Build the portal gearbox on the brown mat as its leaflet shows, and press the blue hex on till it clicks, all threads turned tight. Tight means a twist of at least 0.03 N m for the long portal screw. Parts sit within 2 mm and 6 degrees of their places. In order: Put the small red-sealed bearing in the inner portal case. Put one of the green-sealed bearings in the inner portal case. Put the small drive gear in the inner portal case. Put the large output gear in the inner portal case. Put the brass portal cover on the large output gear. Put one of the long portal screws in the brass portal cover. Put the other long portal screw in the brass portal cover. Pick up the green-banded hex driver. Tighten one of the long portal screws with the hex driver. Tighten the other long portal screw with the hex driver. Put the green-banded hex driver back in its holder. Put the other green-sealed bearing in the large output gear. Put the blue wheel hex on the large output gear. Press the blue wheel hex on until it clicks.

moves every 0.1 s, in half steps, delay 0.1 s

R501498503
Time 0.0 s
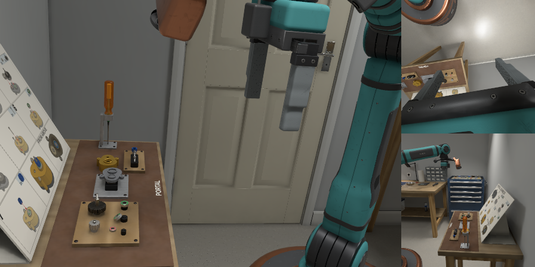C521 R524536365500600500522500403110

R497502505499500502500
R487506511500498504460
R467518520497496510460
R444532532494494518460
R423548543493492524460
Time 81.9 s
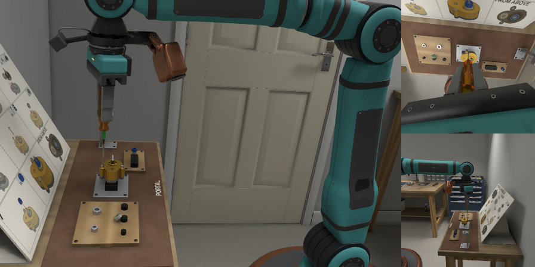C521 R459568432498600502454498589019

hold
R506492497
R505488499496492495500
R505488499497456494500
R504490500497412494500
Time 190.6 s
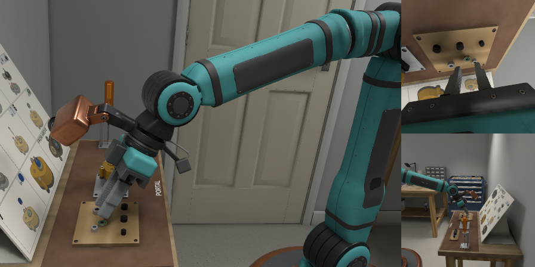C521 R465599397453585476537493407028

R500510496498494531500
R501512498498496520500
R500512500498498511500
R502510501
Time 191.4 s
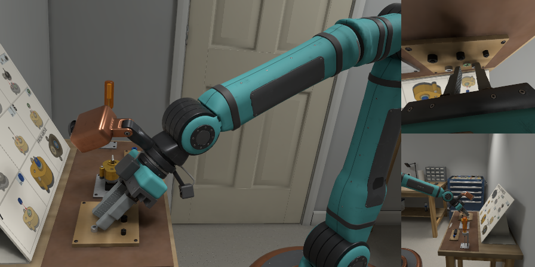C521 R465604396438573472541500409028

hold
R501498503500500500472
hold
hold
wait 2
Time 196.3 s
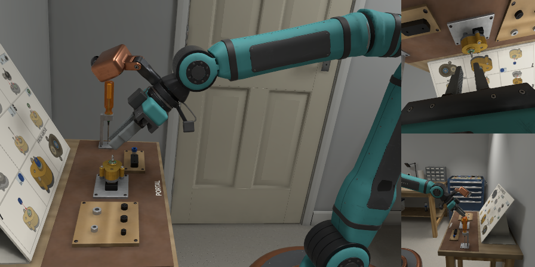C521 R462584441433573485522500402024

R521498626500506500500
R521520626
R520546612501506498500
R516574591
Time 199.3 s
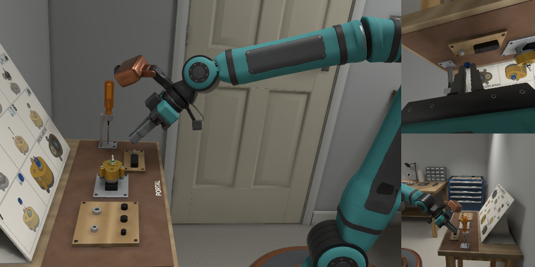C521 R466594471434574488517500402011

R481458375499498502500
R481470370
R483480376
R488488395500498500500
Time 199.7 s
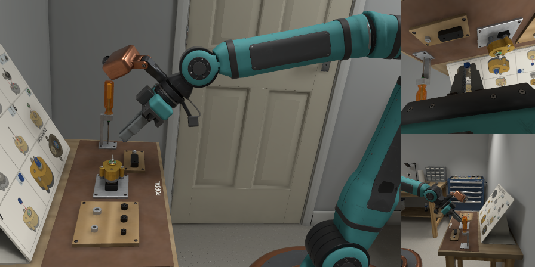C521 R463587452434574488518500402011

R490496422
R495502450
R497504473
R500502488
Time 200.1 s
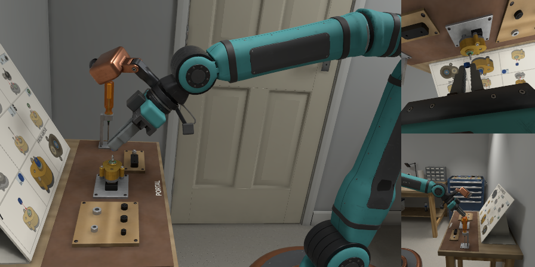C521 R461586437434574488518501402011

R502500497
hold
hold
R502498501
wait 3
R502498501
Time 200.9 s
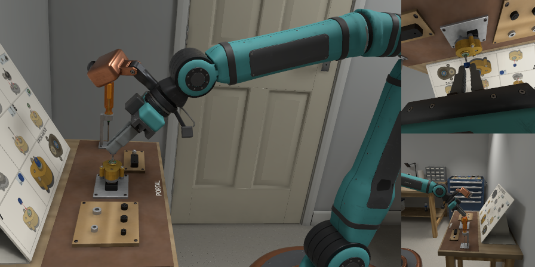C521 R461587436434574488518500402011

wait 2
R502506501
R502514501
R502522501
R502524501
R502520501
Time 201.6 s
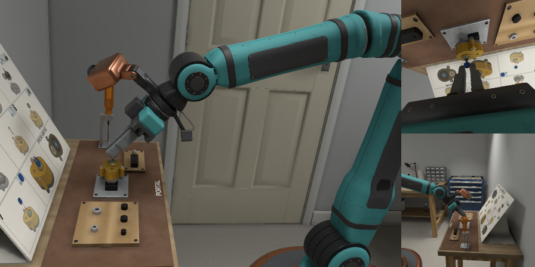C521 R461589436434574488518500402011

R502512501
R500506500
hold
hold
R502502501500498500510
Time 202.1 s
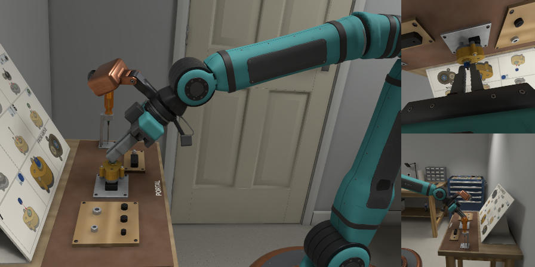C521 R461591436434574488518500402011

R502502501500498500508
hold
hold
R503490499
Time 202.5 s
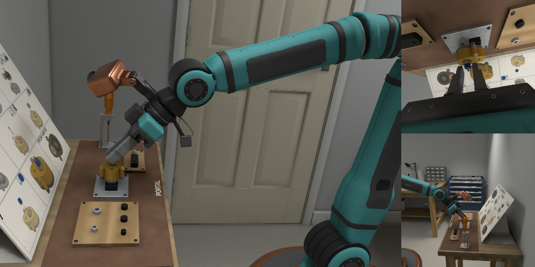C521 R461592436434574487519500402019

R501482498
R500476500
hold
R502488501
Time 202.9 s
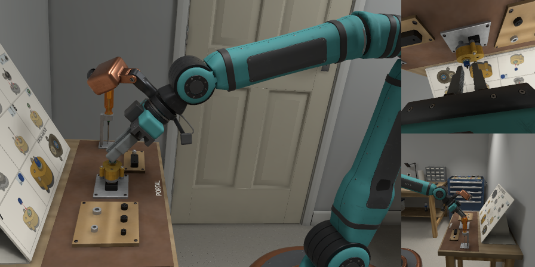C521 R461590436434574487519500402019

hold
hold
R502498501500500500489
hold
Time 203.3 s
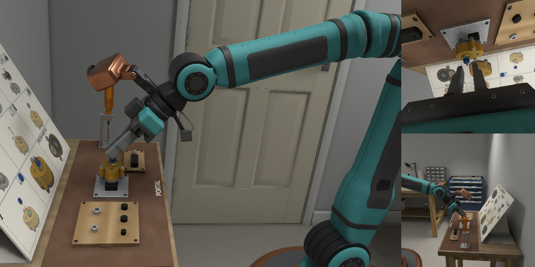C521 R461589436434574487519500402019

hold
hold
R503500499
R503504499
R502506501
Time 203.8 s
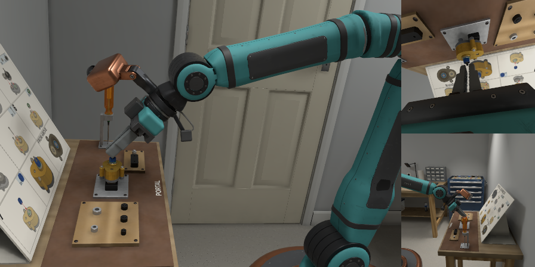C521 R461589436434574487519500402006

R500510500
R500510500
R500514500
R500516500
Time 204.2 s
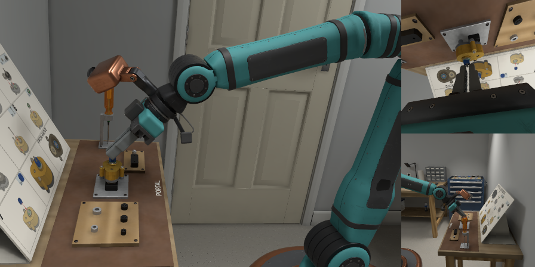C521 R461590436434574487519500402006

R498520499
R498522499
hold
hold
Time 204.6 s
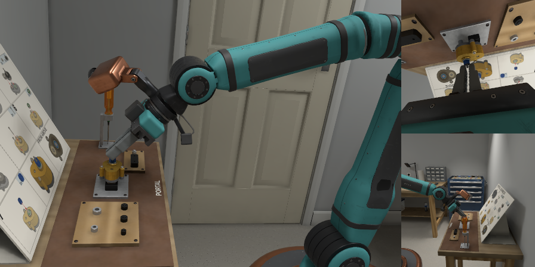C521 R461590436433573487519500402006

R500514500
R500508500
R500500500
R502492501499502497514
R502490501
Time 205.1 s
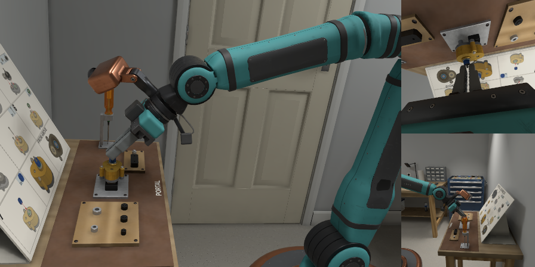C521 R461590436433573487519500402006

hold
hold
hold
R502504501
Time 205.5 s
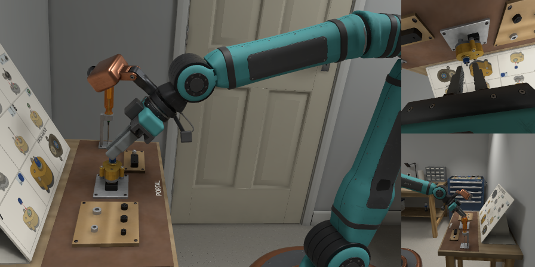C521 R461589436434574487518500402020

R502510501
R502512501
R502508501
hold
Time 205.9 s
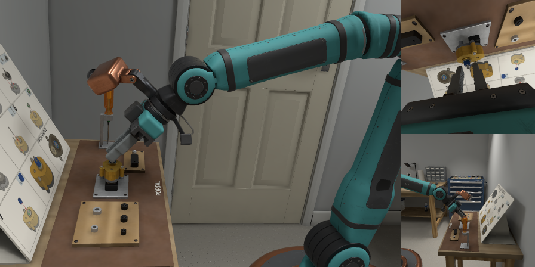C521 R461591436434574487518500402020

hold
R503498499500500500480
hold
hold
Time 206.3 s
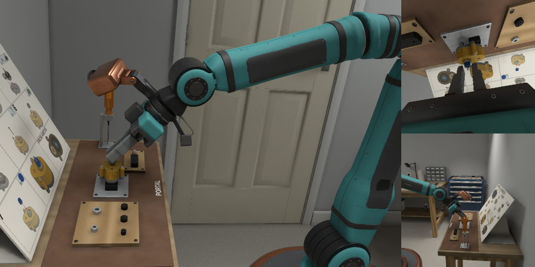C521 R461592436434574487518500402012

hold
hold
R502496501
R502494501
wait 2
R502494501500500500510
R502494501500500500509
